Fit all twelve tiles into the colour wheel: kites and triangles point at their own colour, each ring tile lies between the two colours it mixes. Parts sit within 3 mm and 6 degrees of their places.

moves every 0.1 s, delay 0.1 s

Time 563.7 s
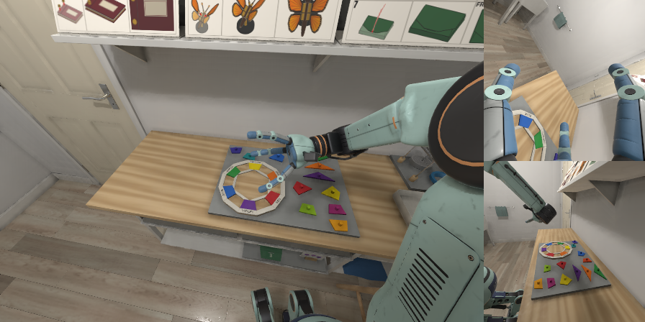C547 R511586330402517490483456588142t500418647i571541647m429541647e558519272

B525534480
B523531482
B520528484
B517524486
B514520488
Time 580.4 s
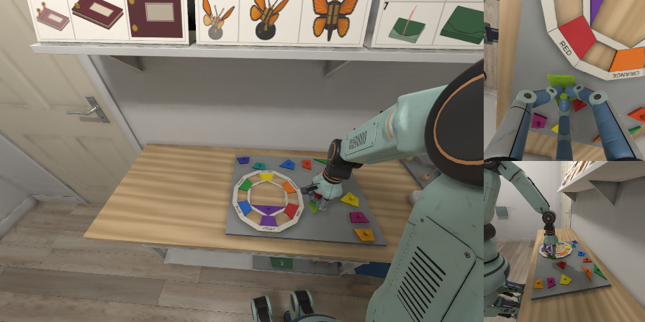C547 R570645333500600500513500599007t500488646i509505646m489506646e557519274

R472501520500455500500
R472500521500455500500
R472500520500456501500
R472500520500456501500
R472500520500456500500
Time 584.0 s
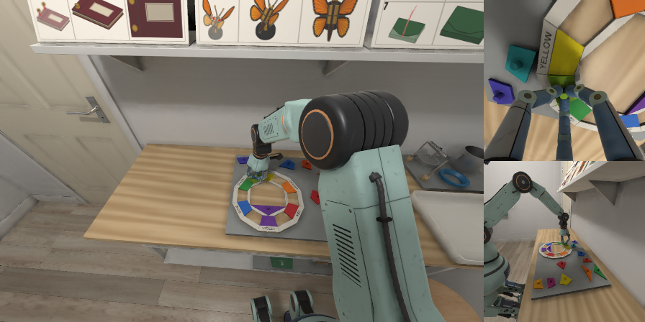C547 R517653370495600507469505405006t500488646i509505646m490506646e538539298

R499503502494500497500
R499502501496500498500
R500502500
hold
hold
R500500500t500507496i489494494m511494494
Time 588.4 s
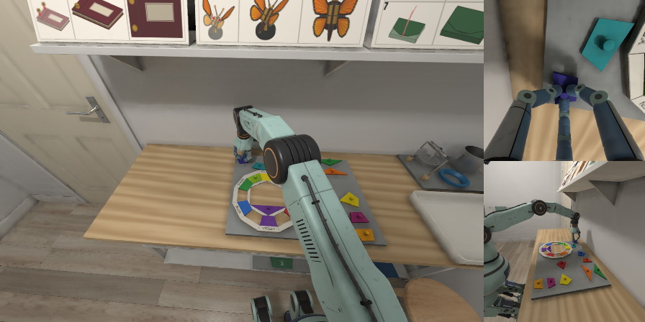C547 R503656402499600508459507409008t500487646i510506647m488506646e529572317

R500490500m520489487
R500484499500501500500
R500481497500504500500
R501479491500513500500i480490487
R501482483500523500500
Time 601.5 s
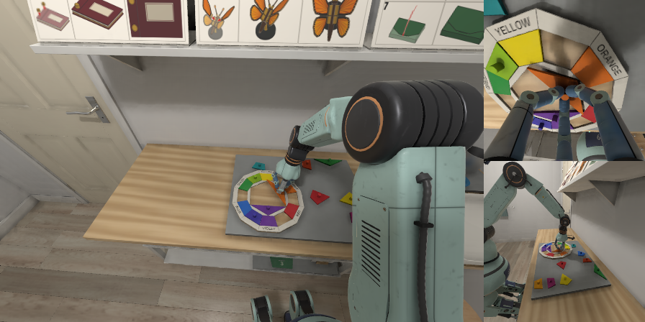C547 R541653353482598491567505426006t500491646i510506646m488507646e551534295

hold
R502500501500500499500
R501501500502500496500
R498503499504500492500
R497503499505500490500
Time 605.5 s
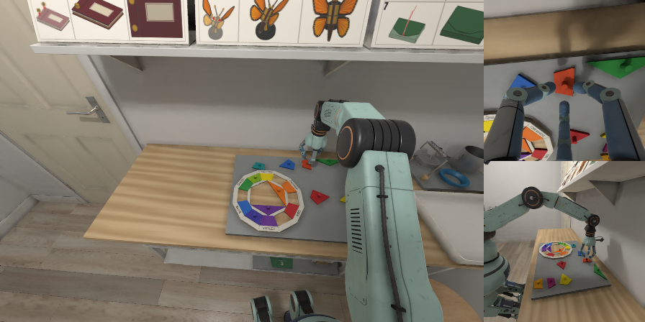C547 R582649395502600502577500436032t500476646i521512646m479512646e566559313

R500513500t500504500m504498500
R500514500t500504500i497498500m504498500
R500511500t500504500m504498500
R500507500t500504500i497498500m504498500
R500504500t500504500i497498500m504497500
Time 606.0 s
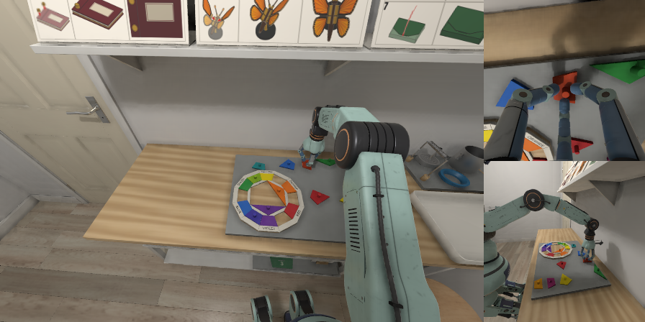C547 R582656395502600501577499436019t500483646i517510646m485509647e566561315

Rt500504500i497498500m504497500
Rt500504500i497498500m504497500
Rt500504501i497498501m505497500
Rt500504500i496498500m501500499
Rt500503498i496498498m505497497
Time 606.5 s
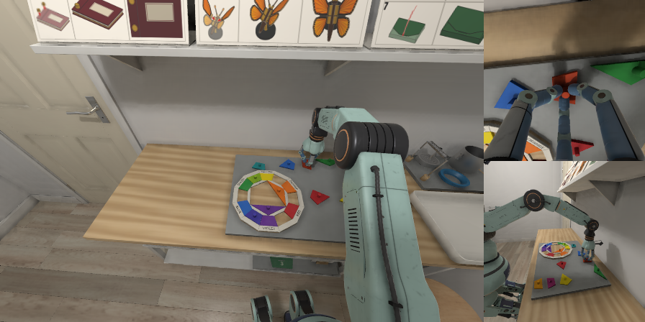C547 R582656395502600501577500436010t500488647i514508647m490506648e566562315

R500499500t500508494i488493492m513493491
R500496500t500510494i486492491m516491491
R500491499i487493492m514492492
R499484498
R497480494
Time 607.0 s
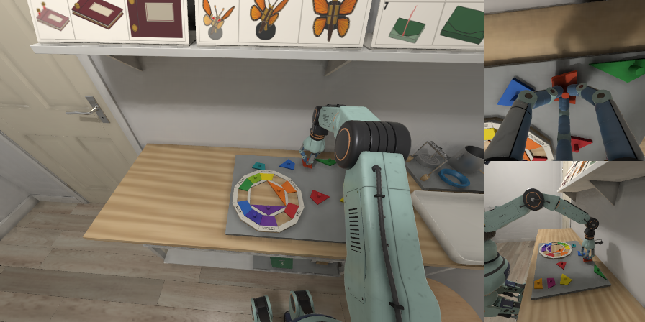C547 R582654395502600501577499436007t500489646i512507646m491505646e566561314

R491479483
R484482471500499500500
R477487459500497499500t500510494i486493492m514493491
R472494451499497499500t500512494i484492491m516491490
R470498446499497498500t500510495i486493492m514493491
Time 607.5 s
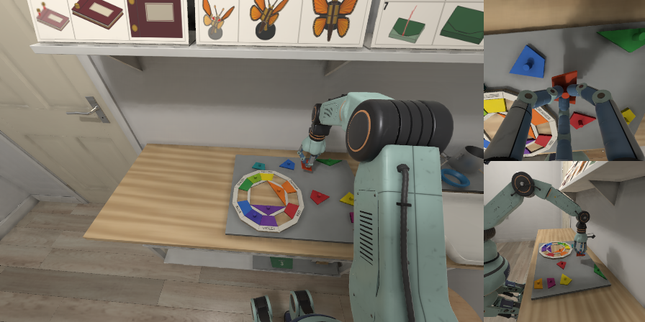C547 R574645380503600502578499438007t500489646i512507646m491505646e561544304

R470500446499497497500t500511494i484491491m516491490
R471501447498497497500t500513493i483490489m518490488
R472504450498497497500t500514492i482490488m519490487
R477507460499498497500
R483510469499499497500
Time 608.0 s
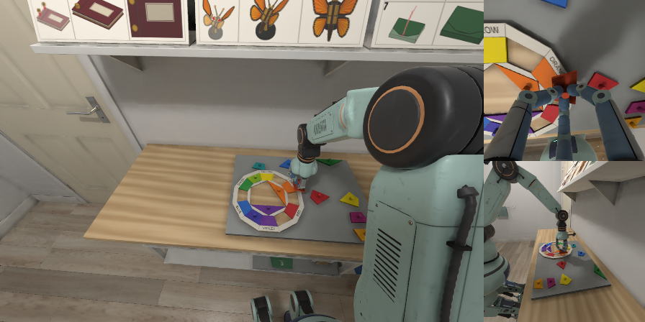C547 R558646352508600501581494442006t500490646i512506646m491505646e553527287

R490511482498499498500t500511494i484492491m516492490
R495510492t500509496i487493493m513493493
R498508497499500499500t500509495
R500505499m513493492
hold
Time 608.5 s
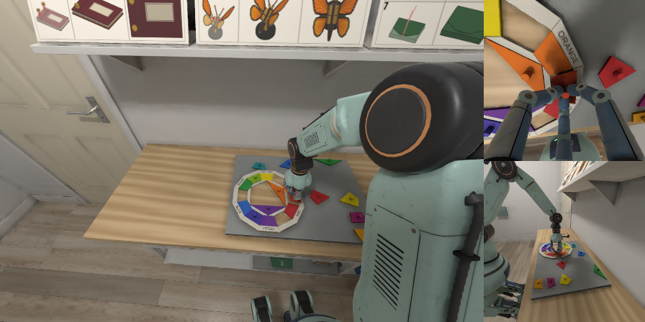C547 R555651344512599500582490443007t500489646i512507646m491505646e550526285

R500501501
hold
hold
hold
R501502499500501500500
R501504498499502500500
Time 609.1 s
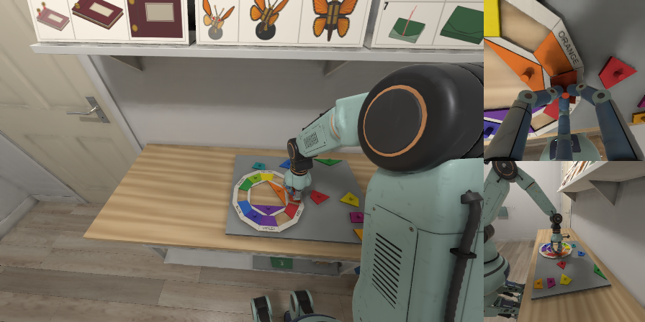C547 R555651345512599500582490443007t500489646i512506646m491505646e550526285

R501505498
R500504500
R499503500
R498502500
R497501500
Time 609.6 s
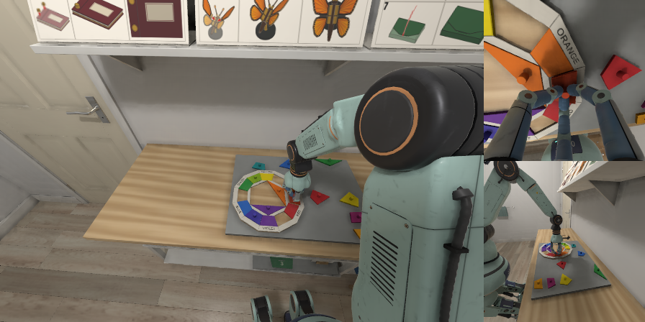C547 R555654344512599499581490442007t500489646i512506646m491505646e550527287

R497501500
R499502500500500503500
R500502500500500506500
R502503500501500507500
R502503500501500506500
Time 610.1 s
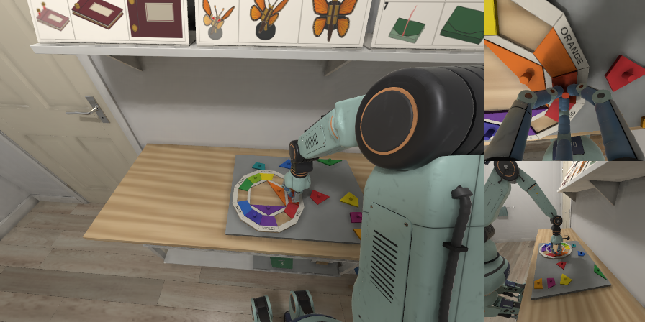C547 R554654344506600499581494442007t500489646i512507646m491505646e550527287

R501502500500500504500
Rt500510495i485493491m514493492
Rt500512494i483492490m515492491
Rt500513493i482490488m517491489
Rt500514493i481490488m518490488
hold
Rt500510494i486492491m514493491
Rt500503498i495497497m505497497
R500500500t500499500i501500500m499500500
Rt500497500i502502500m497502500
Rt500495500i504502500m496502500
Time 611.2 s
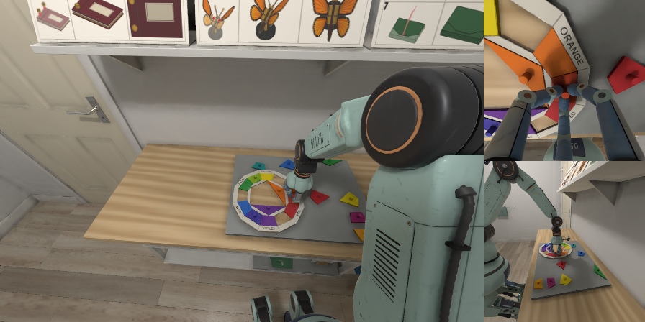C547 R554655344501600500581499442010t500488646i514507646m490505646e552527287

R500500500t500488500i509506500m489507500
R500498500t500490501i508505501
R500492500i504502501m494504501
R501486499501500500500
R506480497505497500500i499500500
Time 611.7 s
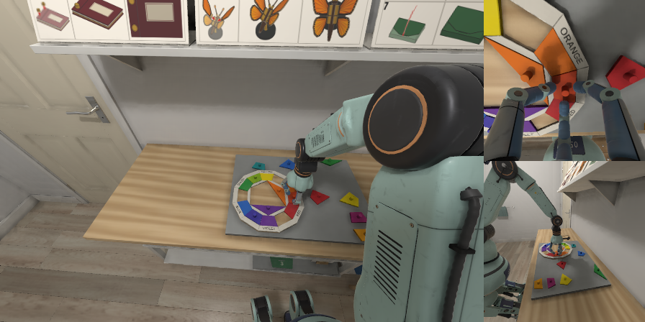C547 R554653344501600500581499442032t500476646i522512647m479512647e552527286

R514476494510491499500
R531478487514482497500
R546484482514474494500
R556491479510469490500
R562497478505466487500
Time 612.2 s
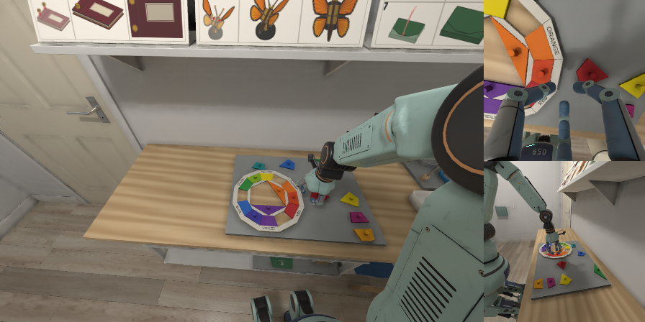C547 R570642339504598522595503470031t500476647i521512646m479512647e555517270

R564501478499465486500
R564503478494465487500
R559506480489467492500
R553510483484471497500
R540513488483479502500
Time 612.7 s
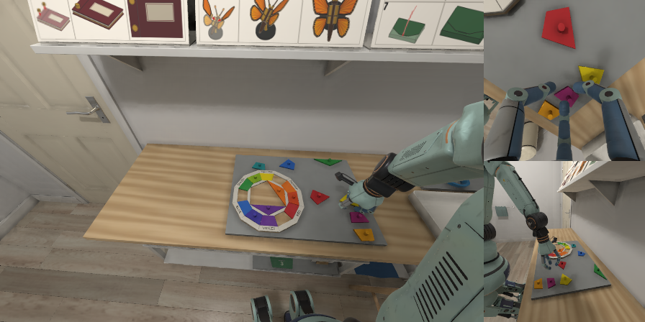C547 R603643327508598519593486533031t500476647i521512646m479512647e562517268

R526514493484486505500
R513512497489493504500
R505509499494498502500
hold
hold
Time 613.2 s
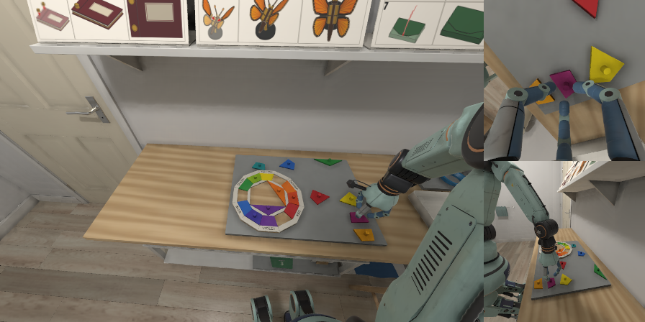C547 R613649324500600500586500551031t500476647i521512646m479512647e573524278

R500501500500500500500
hold
hold
hold
R501505500t500505500i496497500m505497500
R502510501
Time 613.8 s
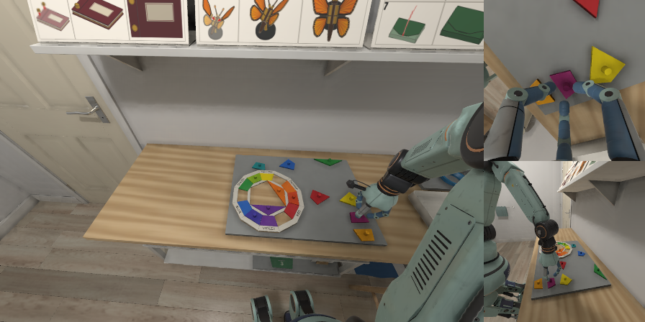C547 R613649324500600500586500551031t500476647i521512646m479512647e574524278

R503513501t500505500i496498500m505497499
R502513501t500505500i496498500m506497499
R501511500t500505500i496498500m505497500
R500507500t500505500i496497500m504498500
R500503500t500505500i496497500m504498500
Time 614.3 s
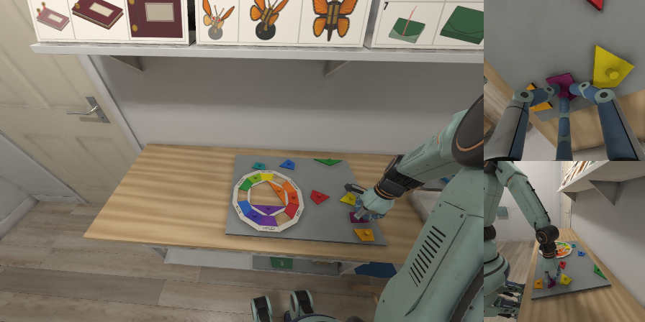C547 R614656324500600500586500551016t500484647i515509647m487507647e576527282

Rt500505500i496497500m505497500
Rt500501500i499500500m501499500
Rt500506496i492496495m508495495
Rt500512493i484491490m515491489
Rt500516490i480488486m520489485
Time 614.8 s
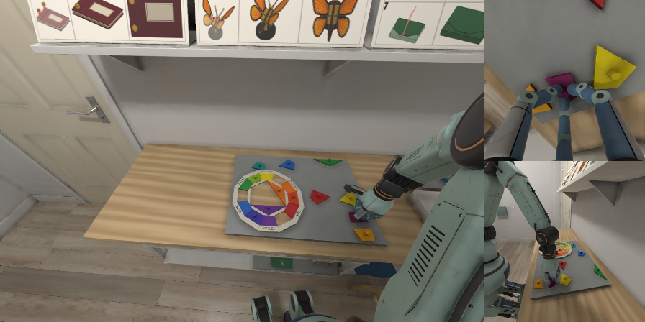C547 R614656324500600500586500551009t500488647i512507647m490506647e577527282

Rt500515491m519489486
R500496500t500515492m518490487
R500490500m518490488
R498484500t500514492
R494480500
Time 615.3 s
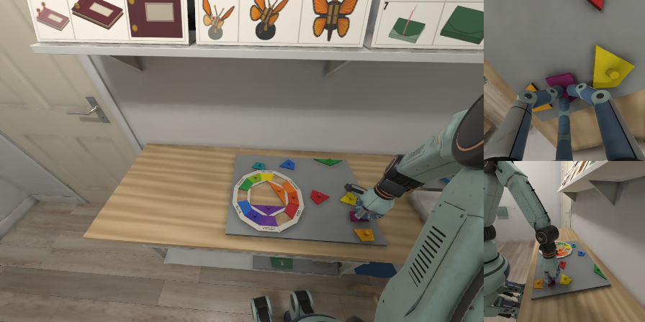C547 R614655324500600500586500551007t500489646i511506646m491505646e576527281

R481481499500497500500
R466483499500494500500
R450488498500492500500
R439494498500490500500
R434498498499489501500
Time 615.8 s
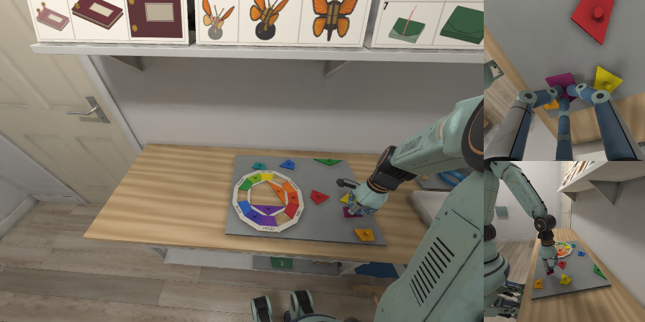C547 R600645323501600500582499557007t500489646i511506646m491505646e566520273

R434500498498489501500
R432500498498489500500
R433500498497489500500
R434502498496489500500
R440505499496490500500
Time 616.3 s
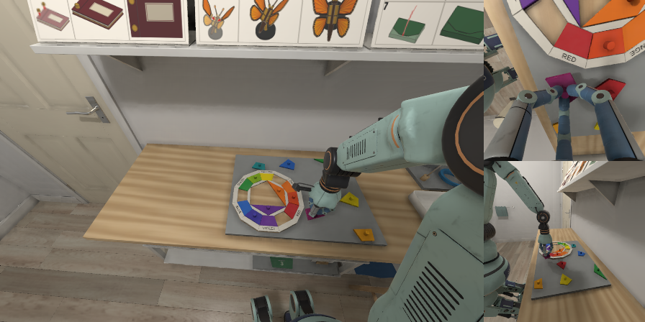C547 R563645322502600497568500573007t500489646i511506646m491505646e554517268

R451508500496492500500
R463510499497494500500
R477512500498496501500
R489511500498498501500
R496508500
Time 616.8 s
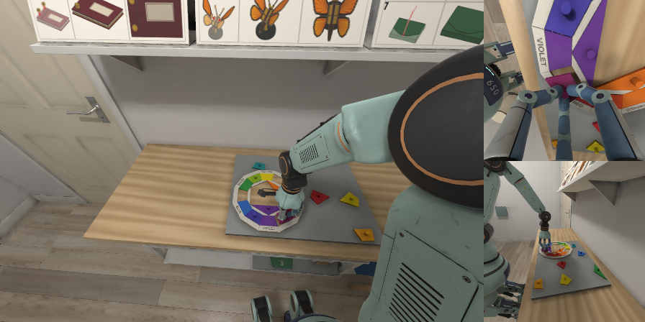C547 R540649321505600492558504581007t500489646i511506646m491505646e547519273

R499505500
R500503500
R500502500
hold
Rm519491488
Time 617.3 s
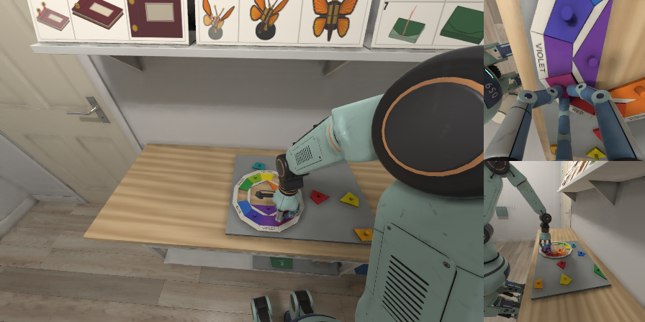C547 R539652321504599490557505582007t500489646i511506646m491505646e546521276

hold
hold
R503500499501498501500
R506501499501496501500
R504502499
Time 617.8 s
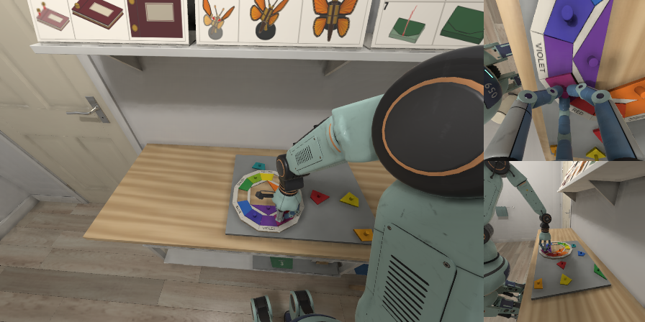C547 R539652321504600491556505582007t500489646i511506646m491505646e547520275

R501503500500498500500
R500503501
R499502502500500500500
R499501503
R499501503
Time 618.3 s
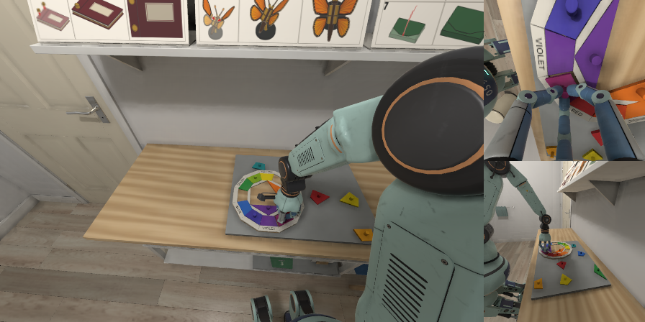C547 R540653321504600491554505584007t500489646i511506646m491505646e547521276

R499502501503500501500
R500502499505500503500
R501502498506500503500
R501503498506500503500
R500503499504500502500
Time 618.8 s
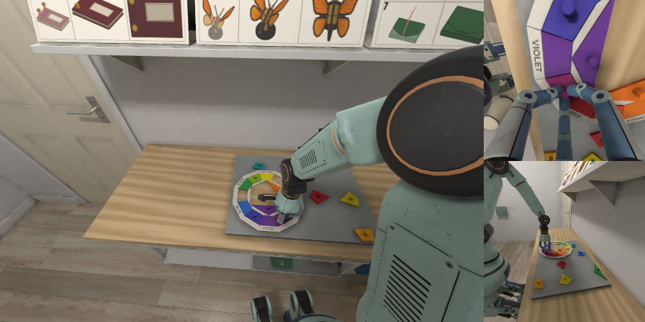C547 R540654322501600497554502584007t500489646i511506646m491505646e547520275

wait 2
R500500500t500511495i485491491m514493492
Rt500504498i495497497m505498497
Rt500499500i501500500m499500500
R500500500t500497500i503501500m498501500
R500499500t500495500i504502500m496502500
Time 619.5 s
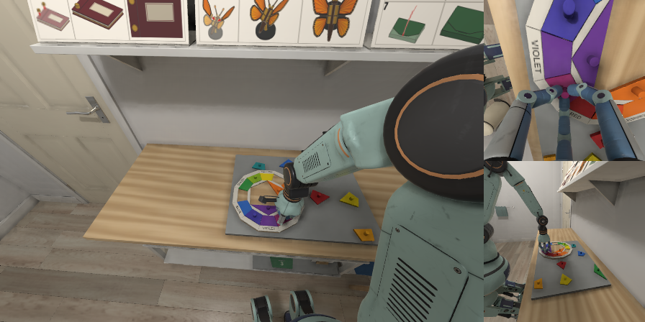C547 R540655322499600501554500584010t500488646i513507646m489506646e548520274

R500497500t500489500i509506500m489506500
R500493500i507504500m491506500
R501487499i504503500
R506480498502500500500
R515476497504500500500
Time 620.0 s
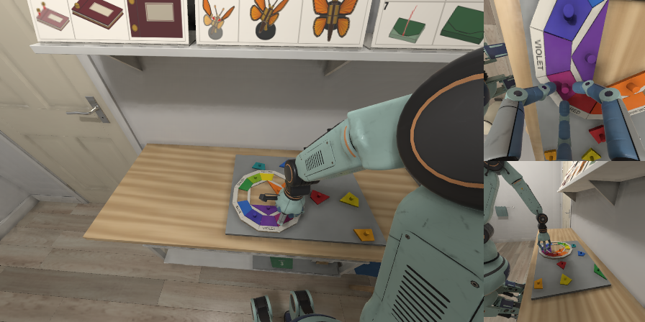C547 R540650321499600501554499584031t500476646i521512646m480512646e548518271

R531478493507499500500
R546484490508499499500
R557492488507499497500
R563497487505499496500
R566500487503499496500
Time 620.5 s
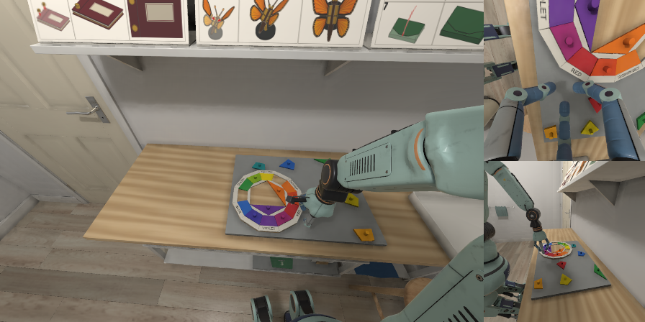C547 R563642317501599514552488584032t500476646i521512646m479512646e552512256

R566501487500499495500
R566501487497499495500
R564503487495499497500
R560507488493499499500
R551511490492499501500
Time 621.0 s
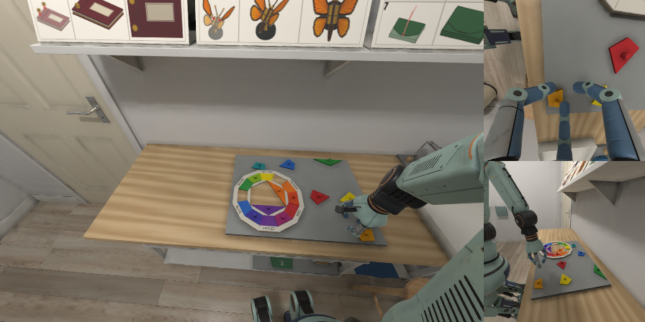C547 R598642310505599511550488586032t500476646i521512646m479512646e558513259

R536513494492499502500
R523514496493500503500
R512511498495500502500
R505508499
R501504500
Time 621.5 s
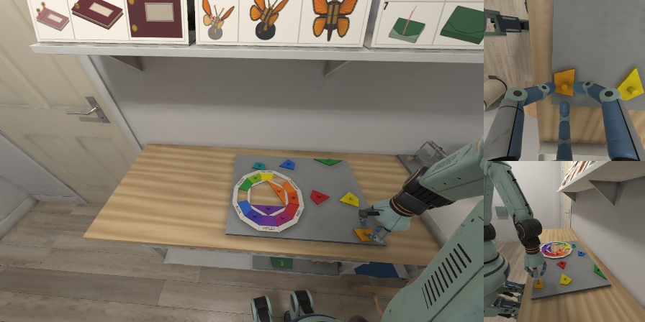C547 R612648307500600500549500587032t500476646i521512646m479512646e570519269

hold
hold
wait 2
R500505500t500504500i497498500m503498500
R501511501500501500500
R501514501t500504500i497498500m503498500
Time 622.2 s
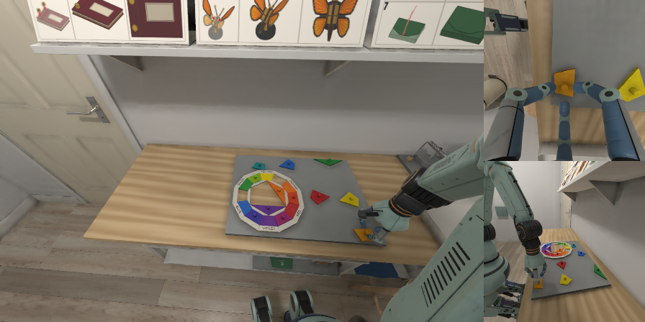C547 R612650307500600500549500587030t500477646i520512646m480512646e571520271

R501513501t500504500i497498500m503498500
R501511500t500504500i497498500m503498500
R500507500t500504500i496498500m503498500
Rt500504500i496498500m503498500
R500501500t500504500i496498500m504498500
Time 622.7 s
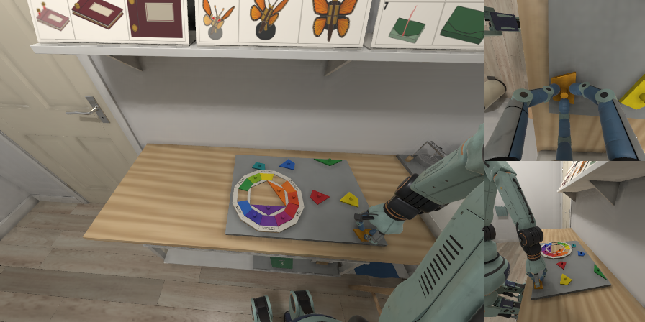C547 R612656308500600500550500587018t500484646i515509646m484509646e575522275

Rt500504500i496498500m504498500
Rt500504500i496498500m504498500
Rt500499500i496498500m499500500
Rt500502499i497498498m503498498
R500499500t500509496i490494494m511493494
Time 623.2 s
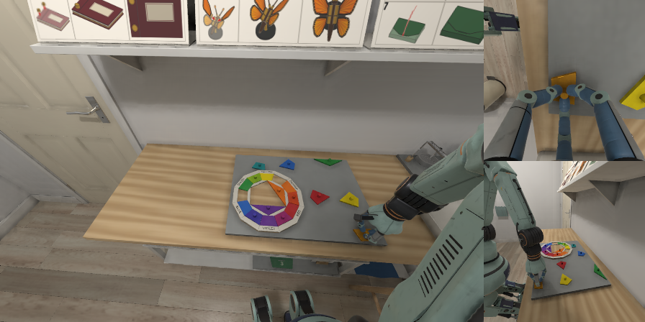C547 R613656308500600500550500587011t500487647i510506647m487508647e575523275

R500496500t500512494i487492491m516491491
R500491500
R499485501500501500500m514492492
R495480504
R485480513500504500500i488494493m513491492
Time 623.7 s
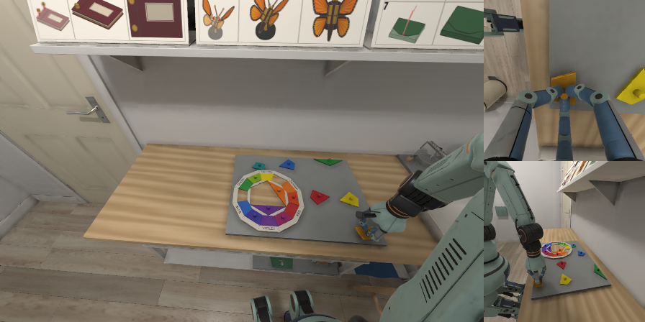C547 R612651308500600500551500586007t500489646i509505646m489507646e573521273

R474482524500507500500
R463489534500509500500
R454495541500511500500t500512494i486492492m515490491
R450499545500513501500t500513493i484491490m517489489
R449500546500513501500t500515491i482490488m519488487
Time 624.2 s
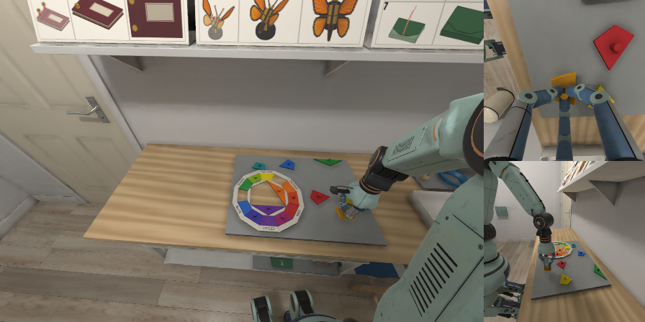C547 R594645325501600500563500577007t500489646i509505646m489507646e564519272

R448500547501513500500
R447501547502513500500t500515492
R448501546503513500500
R449501546504513499500
R450503544505513499500
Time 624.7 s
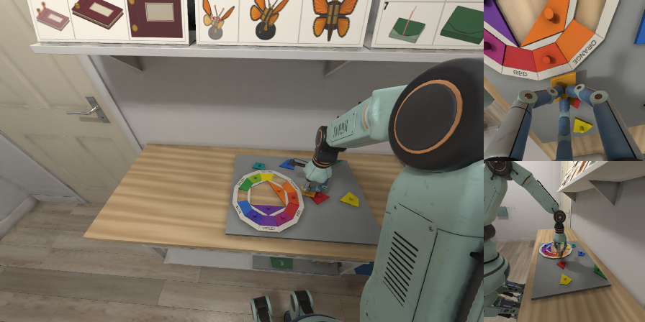C547 R566644349502600501580498559007t500489646i509505646m489507646e557524283

R452505542505512499500
R461508534504510499500
R471511526504507499500
R483512516504504500500
R492511508503502500500t500512494i485492491m516489490
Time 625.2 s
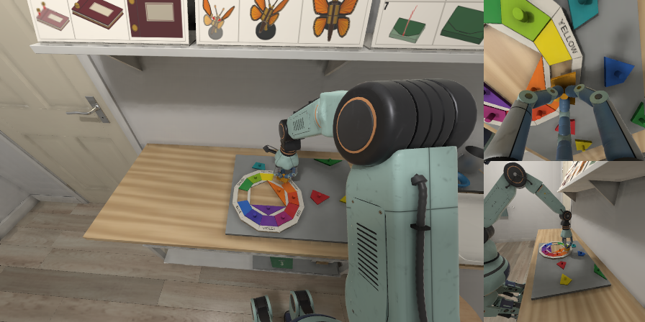C547 R545648368506600507590492543007t500489646i509505646m489507646e548533294

R497508502t500511494i487494492m514490491
R499505501t500510495i488494493m513491492
R500503500
hold
hold
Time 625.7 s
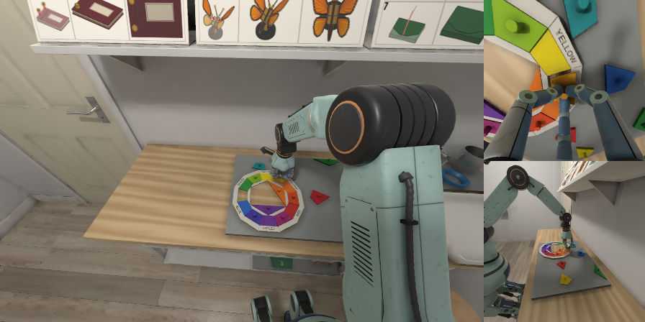C547 R544652369506599509590491542007t500489646i509505646m488507646e547535296

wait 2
R500501500499502501500
R499502501498503501500
R499503501498502501500
R499503500
R499502499
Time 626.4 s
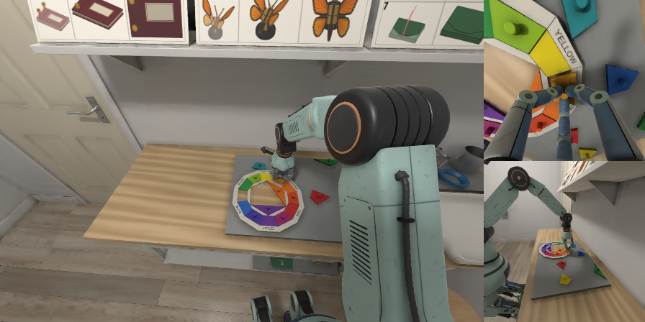C547 R543652369505600506591493540007t500489646i509505646m488507646e547536297

R499502498
R499502498
R498501498
R499501499497500501500
R500502500495500503500
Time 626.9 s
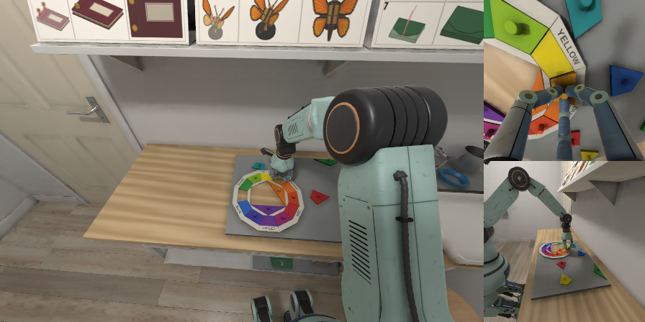C547 R543653368505600506591493540007t500489646i509505646m488507646e547536297

R502503501494500504500
R502503502495500504500
R501502501497500502500t499512494m514490492
Rt499511494m513490492
Rt499512494
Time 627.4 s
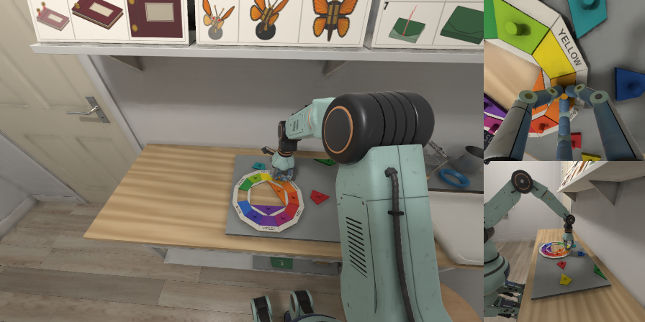C547 R543654369499600498592502540007t500489646i509505646m489507646e548540301

Rt499513493i485493491m516489490
Rt499515492i484492490m518488488
Rt499515491i483491489m519487487
Rt499512494i487493492m514490491
Rt500504498i495498497m505497497
Rt500499500i501501500m499501500
Rt500497500i503502500m497501500
R500500500t500495500i504502500m496502500
R500499500t500488500i510506500m490505500
R500497500m493504500
R500493500t500494500
